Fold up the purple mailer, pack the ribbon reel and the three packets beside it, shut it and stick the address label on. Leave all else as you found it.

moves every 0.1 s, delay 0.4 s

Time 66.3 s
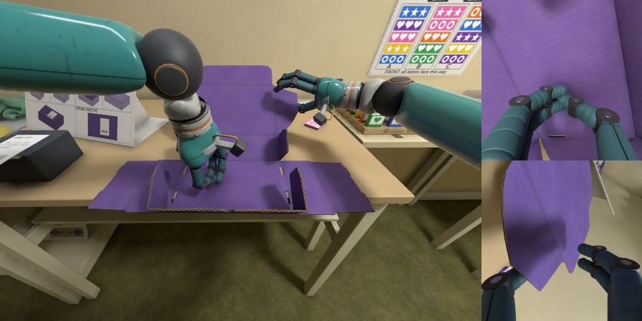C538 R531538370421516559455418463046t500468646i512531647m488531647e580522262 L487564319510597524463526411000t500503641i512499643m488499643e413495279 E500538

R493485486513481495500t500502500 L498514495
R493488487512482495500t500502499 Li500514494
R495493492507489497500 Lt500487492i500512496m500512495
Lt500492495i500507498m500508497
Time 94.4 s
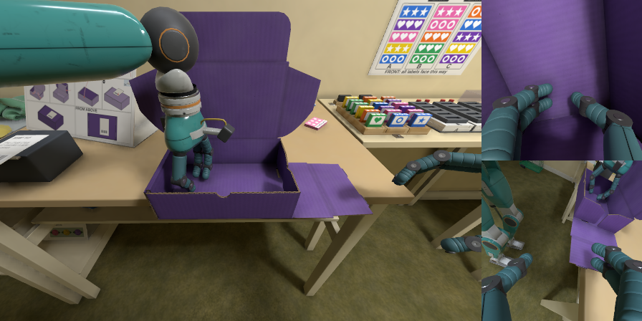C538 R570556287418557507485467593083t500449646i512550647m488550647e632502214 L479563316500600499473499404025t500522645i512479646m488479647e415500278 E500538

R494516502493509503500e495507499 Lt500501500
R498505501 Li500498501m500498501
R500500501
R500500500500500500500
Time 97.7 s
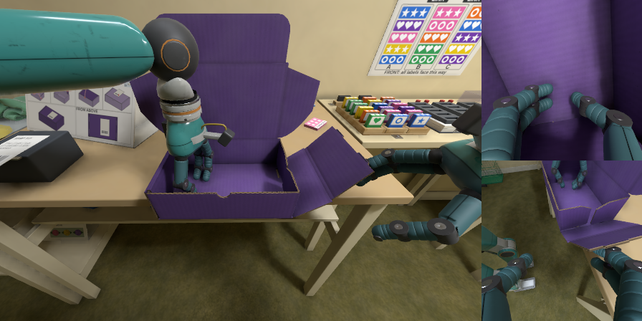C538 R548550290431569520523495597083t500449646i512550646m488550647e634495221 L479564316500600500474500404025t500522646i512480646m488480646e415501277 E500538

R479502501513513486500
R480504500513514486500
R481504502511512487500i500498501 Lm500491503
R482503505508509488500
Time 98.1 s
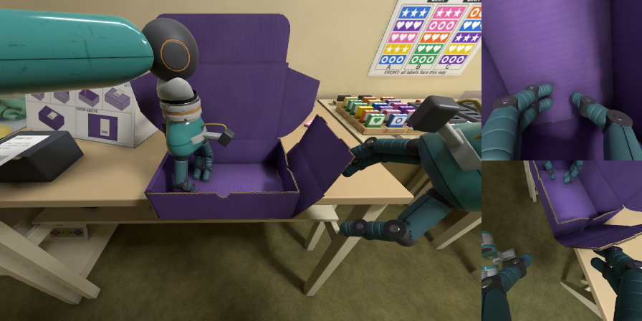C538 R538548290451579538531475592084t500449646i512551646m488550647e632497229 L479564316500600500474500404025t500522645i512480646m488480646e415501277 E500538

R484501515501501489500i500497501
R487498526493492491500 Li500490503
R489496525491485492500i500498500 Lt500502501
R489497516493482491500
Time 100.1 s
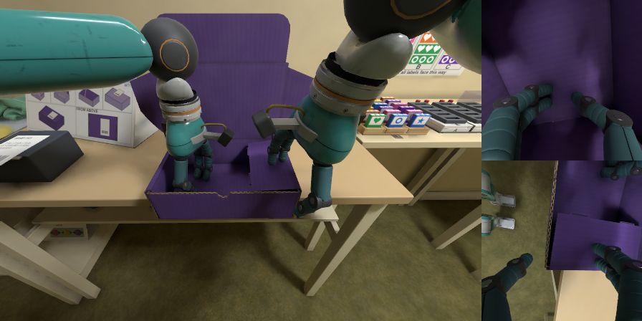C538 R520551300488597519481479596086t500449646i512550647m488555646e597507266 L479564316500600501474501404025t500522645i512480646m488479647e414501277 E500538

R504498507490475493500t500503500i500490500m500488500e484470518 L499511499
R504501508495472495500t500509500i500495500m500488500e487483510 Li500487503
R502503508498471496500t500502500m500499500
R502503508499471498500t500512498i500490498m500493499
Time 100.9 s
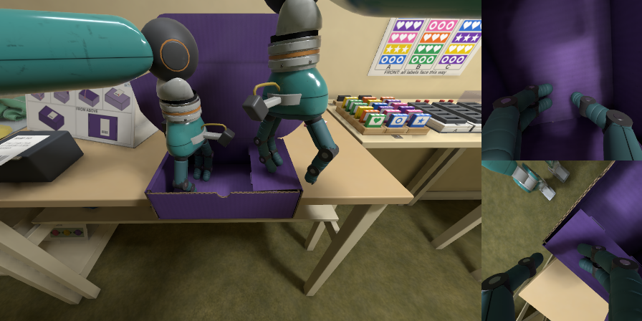C538 R522547304514598488427519566049t500465646i512530647m488532646e583489282 L479564316500600501474501404025t500522645i512479646m488479647e415501277 E500538

R501505511501471506500t500481507i500521505m500518506
R501505510501476506500i500515503m500514504
R501504506501488503500i500510501m500511502
R500503503500497501500i500501500m500508502
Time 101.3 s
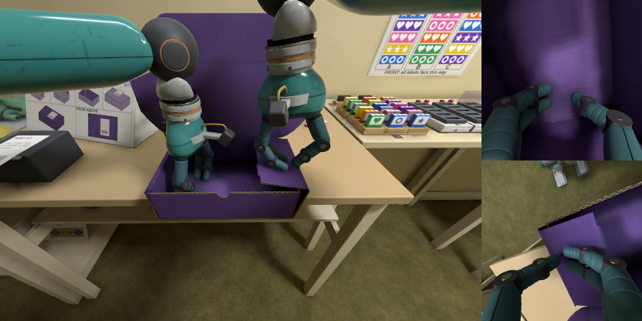C538 R523548309516599495405517528014t500485641i512514643m488517643e582486283 L479564316500600501473501404026t500522645i512479646m488479647e415501277 E500538

Ri500496499 Li500487504
R500502501
R500503501t500503500m500498500
R500509504500500504500t500504500i500495500m500493499
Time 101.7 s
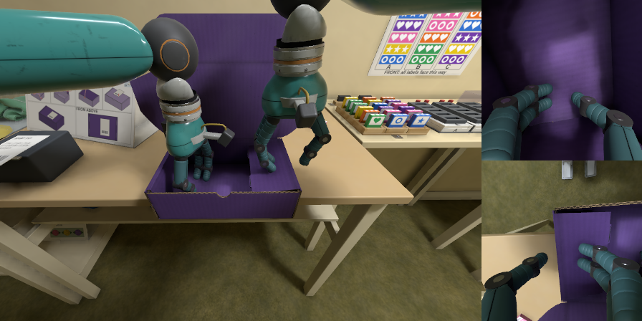C538 R523549312510599500401510501044t500471645i512533647m488531647e585486282 L479564316500600501474501404026t500522646i512479646m488479647e415501277 E500538

R500517506500500508500
R500521506500501507500i500496500m500493499 Lt500502501i500486504
R501522505500501504500t500503500i500499500m500497499 Li500486503
R501523503t500506499i500497500m500496499
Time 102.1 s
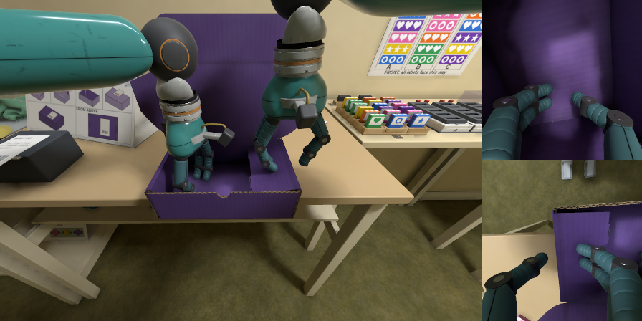C538 R523549312510600500401510501042t500472645i512529646m488533648e585486282 L479564316500600501474501404027t500523646i512479647m488479647e415501277 E500538

R501522501m500497499
R501515501t500498500i500498500m500498500 Lt500502500
Rm500498501
Rt500495501m500498501 Lt500501500
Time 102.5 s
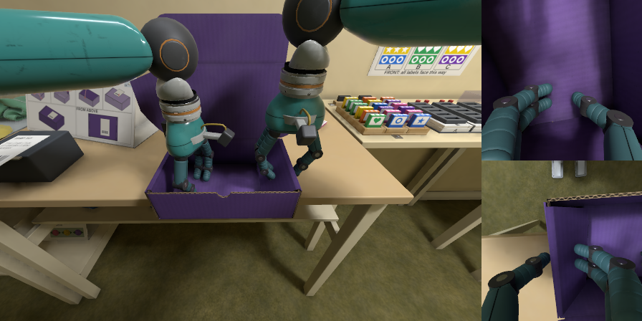C538 R522557313500600500400500501032t500476645i512526646m488526646e588491279 L479564316500600501474501404027t500523646i512479647m488479647e414501277 E500538

R501503501t500498501
Rm500498500 Lm500491502
Rt500505500i500501501m500499500
R502502501t500506500m500500499
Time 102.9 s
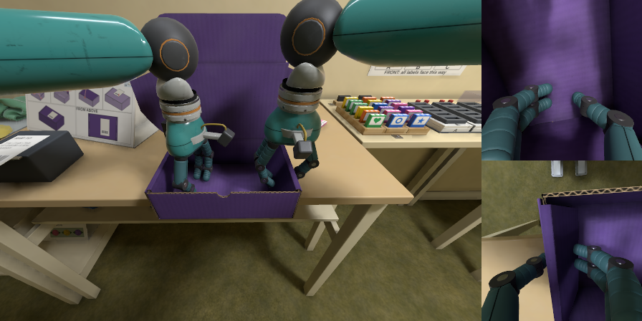C538 R522562313500600500400500501031t500476645i512523646m488525646e587493279 L479564316500600501473501404028t500523646i512479647m488479647e415501277 E500538

R502501501t500506500i500501500m500500499 Lt500499500i500487503
R503501501t500506500m500499500
Rt500506499m500500501
R502501502t500510496i500490498m500492498 Lm500492502
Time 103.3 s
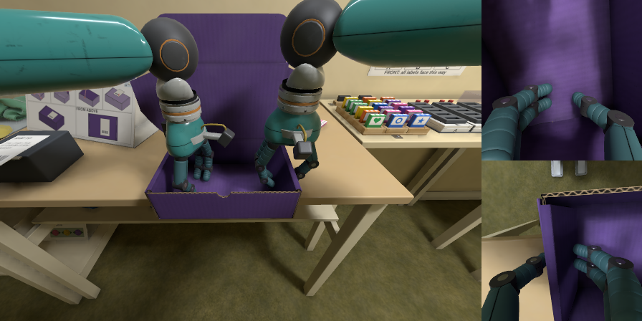C538 R522562313500600500400500501030t500477646i512524647m488524647e587493278 L479564316500600501473501404028t500523646i512479646m488478647e414501277 E500538

R502500501t500519491i500480494m500481494
Rt500528484i500472489m500473489
R501499502t500526485i500476490 Lm500493503
Rt500527485i500476491m500477491 Lt500498500
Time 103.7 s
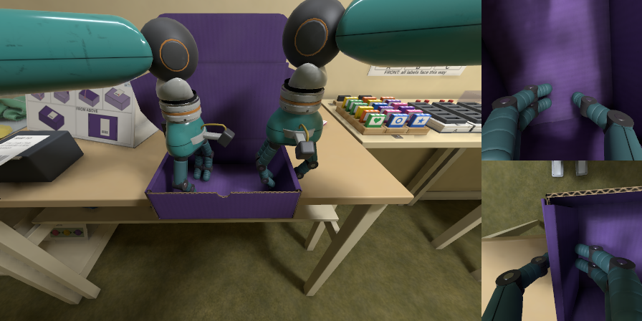C538 R523562313500600500400500501026t500483646i512526647m488526647e588493278 L479564316500600501473501404028t500523646i512478646m488478646e414501277 E500538

R501498501i500479492
R500497501t500524487m500483494
Rt500523487i500486495
R499497501 Li500488504
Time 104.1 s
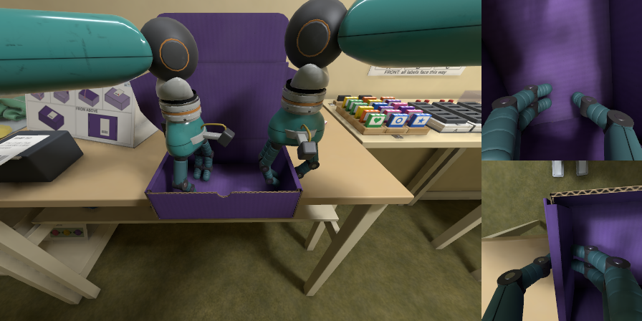C538 R524562313500600500400500501015t500487644i512519645m488519645e588493278 L479564316500600500474501404028t500523646i512478646m488478646e414501277 E500538

R500497501i500484494m500484494 Lm500493503
hold
R500498501t500524486i500482493m500483493
hold
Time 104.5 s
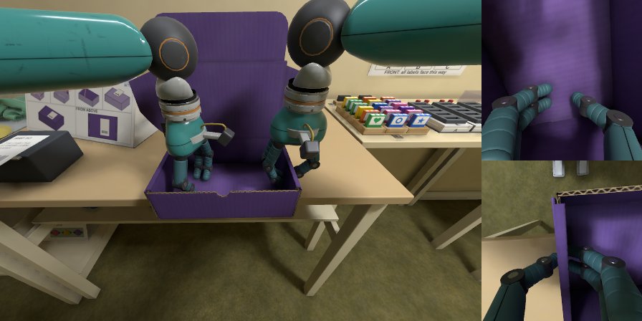C538 R525562313501600500400501501004t500492643i512512644m488513644e589493278 L478564316500600501473501404027t500522646i512479646m488478647e414501277 E500538

Li500487504
Rt500525485i500481492m500482492
hold
R500500501t500520488i500485493m500485494
R500502501t500515492i500489495m500490496 Lm500492502
R500503500t500510495i500493497m500493498
R500503500t500508497i500495499m500495499 Li500486504
R500504500t500506497i500497499m500497499
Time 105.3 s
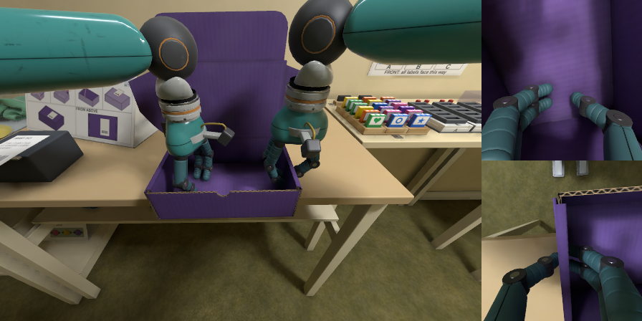C538 R525561313500600500400500501003t500492644i512512645m488513644e589493278 L479564316501600501473501404026t500522646i512479646m488479647e414501277 E500538

Rt500505498m500497499
Rt500504498i500498499m500498499 Li500487503m500493502
Rt500504499
Rt500503499i500499500m500499500 Lt500501500
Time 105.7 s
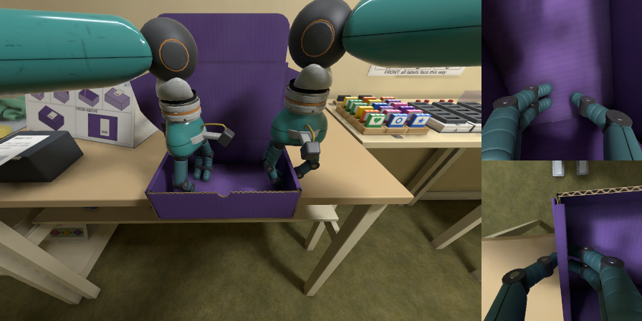C538 R525562313500600501400500501005t500491644i512513645m488514645e589493278 L479564316501600501474501404025t500521646i512479647m488479647e414501277 E500538

Rt500509496i500494498m500494498 L499507499t500508500i500479503m500486502
R500502500t500519490i500486495m500486495 L500499499t500519499i500468500m500475500
Rt500526484i500480491m500480491 L500490501t500525499i500457497m500464498
R500501500 L500480503t500526500i500453492m500465496
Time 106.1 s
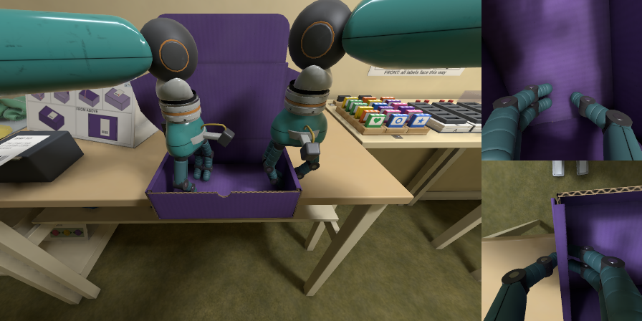C538 R525562313500600501400500501006t500491644i512514645m488514645e589493278 L479564316501600501474501404025t500521646i512479647m488479647e414501277 E500538

R500501505i500480491m500480491 L500468501i500486497m500486498
R500501513 L501455500i500505501m500499500
R500501520e490495506 L492452500t500503500i500515503m500506501
R500502524e488495507 L471460497
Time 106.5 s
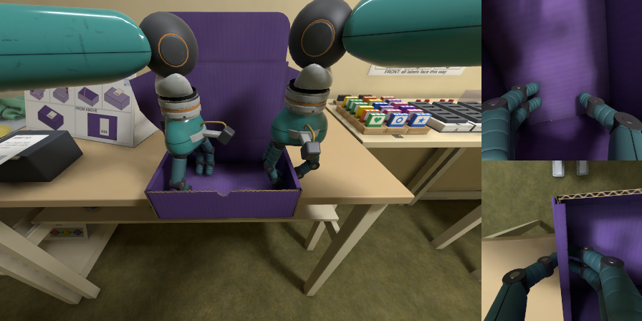C538 R525562313500600500400500501004t500492644i512513645m488513645e589493277 L479562316500600500473500404064t500537645i512453648m488458648e414500277 E500538

R499502525e486497506 L452473493
R499501525 L443485489499502499500
R499501525 L442493483499508499500
R500501525 L444494475499515500500i500501500
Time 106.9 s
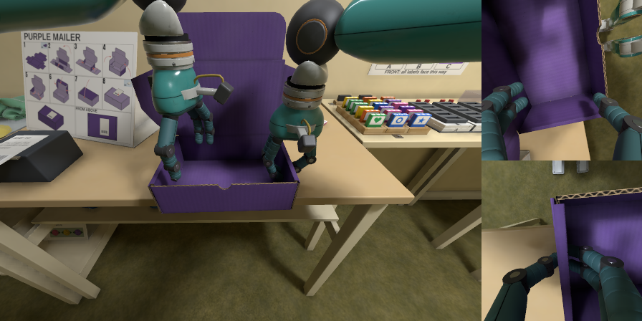C538 R525562319500600500400500501003t500493644i512512645m488513645e587492279 L477543316500600500473500404094t500554646i512441646m488444646e412492280 E500538

R500501524 L448492468499522500500
R500501522 L451491463499527500500
R500501516 L455491461498529500500
R500501508 L460491461498529500500e468467455
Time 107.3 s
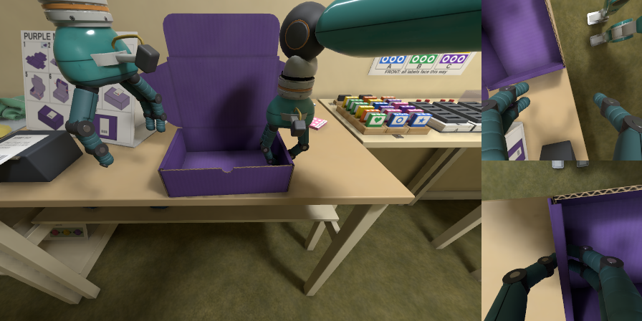C538 R525562330500600500400500501003t500493644i512512645m488513645e580491282 L454535311500600500468500405091t500554646i512446646m488446646e391486271 E500538

L467492466499526500500
L476494473499521500500
L485497482499514500500
L493499493499507500500
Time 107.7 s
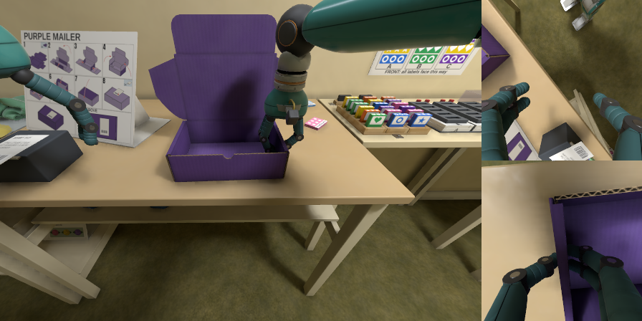C538 R525562339500600500400500501003t500493644i512512645m488513645e573489284 L432531296500600500434499425091t500554646i512447646m488446646e372476252 E500538

L498500499
hold
hold
hold
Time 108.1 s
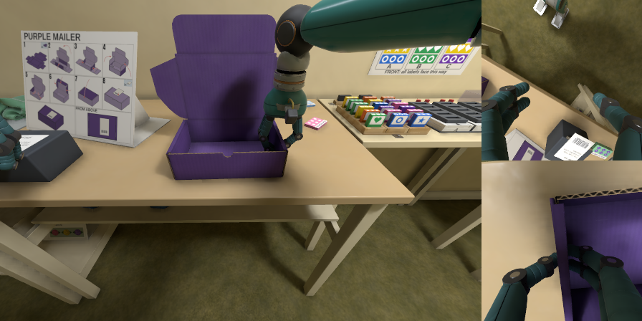C538 R525562340500600500400500501003t500493644i512512645m488513645e572489284 L421528284499600499415499448090t500554646i512447646m488446646e364464237 E500538

hold
L500501500
hold
Rm500479490 L500501500
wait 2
Rt500514493i500489496m500488495 L500500500
R500500500t500501500i500499500m500499500 L500499500
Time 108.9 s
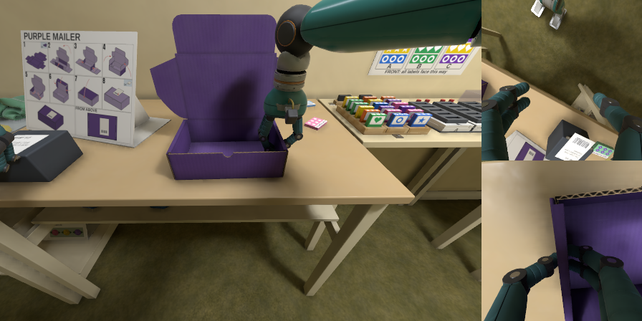C538 R525562340500600500400500501003t500493644i512512645m488513645e572489284 L420528283499600499413498451090t500554646i512447646m488446646e364464236 E500538

Rt500499500i500501500m500501500
R500500500t500498500i500502500m500502500
Rt500497500i500503500m500503500
R500497500t500490500i500507500m500507500
R500486500t500479500i500518500m500519500
R500474500t500473501i500524501m500525501
R500466500t500471501i500528501m500528501
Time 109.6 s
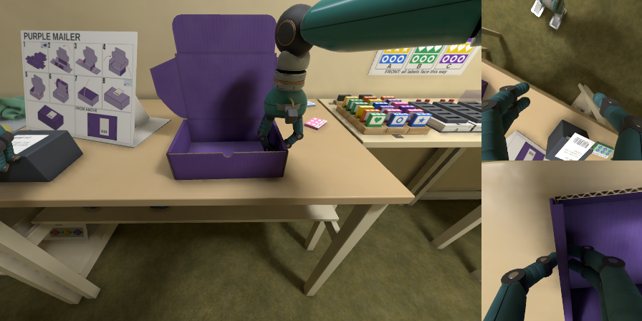C538 R525562340501600500400501501008t500490644i512514646m488515645e572489284 L420528283499600498413498451090t500554646i512447646m488446646e363464236 E500538

R503463498500501501500t500477500i500521500m500521500
R519469490499505501500t500486500m500511500e529484497
R538478480499510500500e545488489 L500500500
R548485474500515500500i500502500e553493481
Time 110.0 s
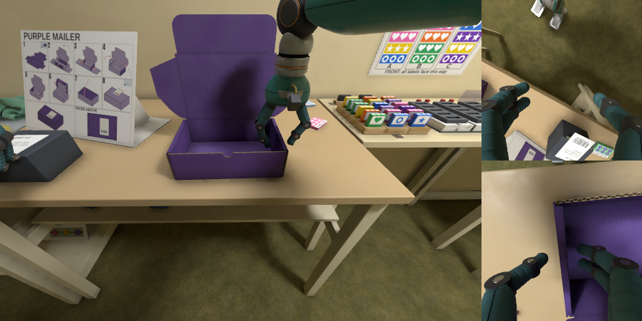C538 R525554340500600500400500501049t500468645i512533647m488535646e574487284 L420528283499600499413498451090t500554646i512447646m488446646e363463236 E500538

R551490472500519500500e554495476
R553496471499521500500
R552498471499521500500
R552498471499522500500
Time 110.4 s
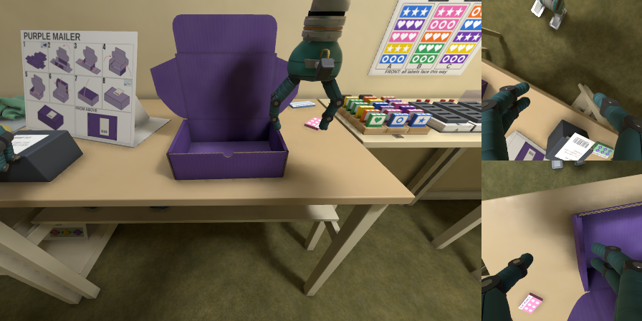C538 R536541334500600501401500512083t500450646i512549646m488550647e587480282 L420528283499600499413498451090t500554646i512447646m488446646e364464236 E500538

R553500471499523500500
R552501471499522500500
R552501471499522500500
R552502471500523500500
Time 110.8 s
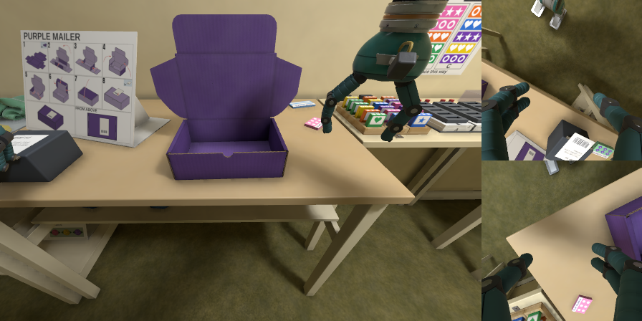C538 R559539320500600501410500543084t500449646i512550647m488550647e610478270 L420528283499600499413498451090t500554646i512447646m488446646e363463236 E500538

R552502471500524500500e526476456
R552503471499524500500e521472458
R552503471499523500500
R550504471499523500500
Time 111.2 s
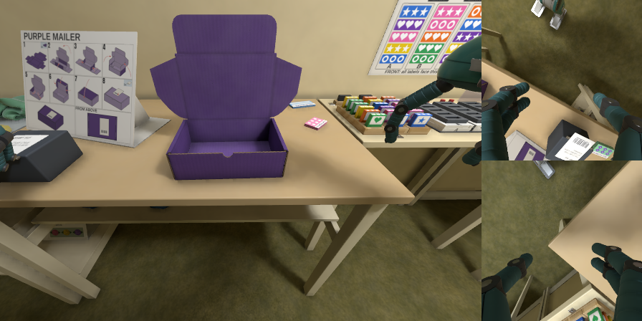C538 R582539307500600501430500571084t500449646i512550647m488550647e627473251 L420528283499600499413498451090t500554646i512447646m488446646e363463236 E500538

R548502474500522500500
R538503479500517500500
R528502484500513500500
R515501491500507500500
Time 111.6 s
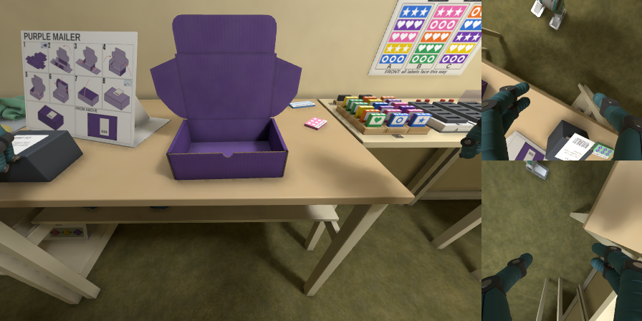C538 R605541294500600500460500592084t500449646i512550647m488550647e636462232 L420528283499600498413498451090t500554646i512447646m488446646e363464236 E500538

R505500497500502500500
R500500500
hold
hold
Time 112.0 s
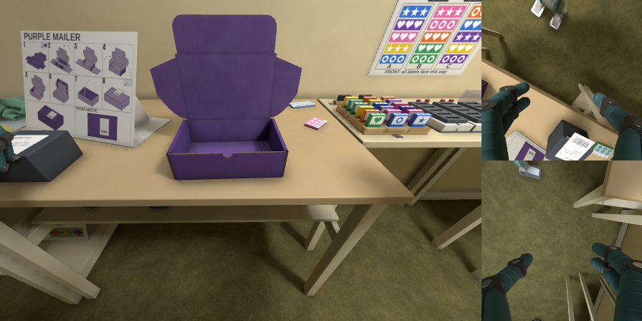C538 R619541285500600500482500598084t500449646i512550647m488550647e638452220 L420528283499600499413498451090t500554646i512447646m488446646e363463236 E500538

hold
hold
L500499500
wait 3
B502499503
